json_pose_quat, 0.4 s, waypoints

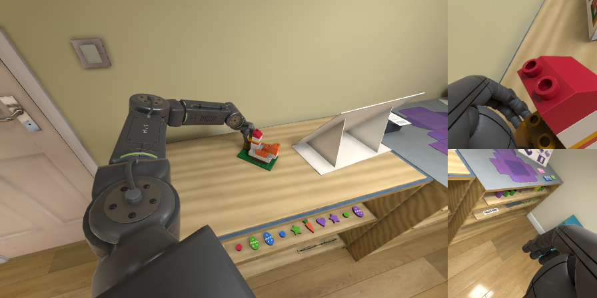R 503 -349 337, 0 0 -100, 100 0 0, 81, tips 13 -10 103, 18 89 104, 3 90 105, -11 90 102, -24 88 86. L 555 513 62, 9 -18 -98, -92 -39 -1, 26, tips 12 -19 104, 20 -57 105, 5 -57 105, -9 -35 47, -18 -35 43. Base. Head 55 42. Camera 101 69 571, 43 61 -67, 82 -58 0
{"right": {"position": [0.503, -0.349, 0.337], "rotation": [0.001, 0.707, 0.707, 0.001], "gripper": 0.081, "thumb": [0.013, -0.010, 0.103], "index": [0.018, 0.089, 0.104], "middle": [0.003, 0.090, 0.105], "ring": [-0.011, 0.090, 0.102], "little": [-0.024, 0.088, 0.086]}, "left": {"position": [0.555, 0.513, 0.062], "rotation": [0.053, 0.830, -0.548, 0.088], "gripper": 0.026, "thumb": [0.012, -0.019, 0.104], "index": [0.020, -0.057, 0.105], "middle": [0.005, -0.057, 0.105], "ring": [-0.009, -0.035, 0.047], "little": [-0.018, -0.035, 0.043]}, "base": [0.000, 0.000, 0.000], "head": [0.957, 0.733]}

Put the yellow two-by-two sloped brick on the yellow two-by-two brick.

{"right": {"position": [0.503, -0.348, 0.337], "rotation": [-0.001, 0.707, 0.707, 0.000]}, "left": {"position": [0.555, 0.514, 0.058], "rotation": [0.052, 0.830, -0.548, 0.088], "gripper": 0.011, "thumb": [0.015, -0.048, 0.093], "index": [0.018, -0.041, 0.100], "middle": [0.004, -0.043, 0.099], "ring": [-0.008, -0.034, 0.048], "little": [-0.018, -0.034, 0.044]}, "base": [0.000, 0.000, 0.001]}
